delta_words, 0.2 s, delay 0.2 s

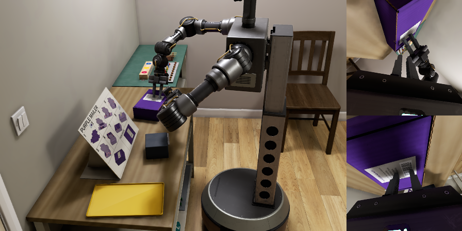R -141 924 1822, -14 88 -45, 95 0 -30, 28. L -73 869 1712, -27 37 89, -55 -82 17, 12. Base. Camera 1015, -2 50 86, 100 5 0

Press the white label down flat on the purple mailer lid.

R right 43 up 63 away 50 tipaway 0 open 22 L right 0 tipaway 0 open 38 B500500500
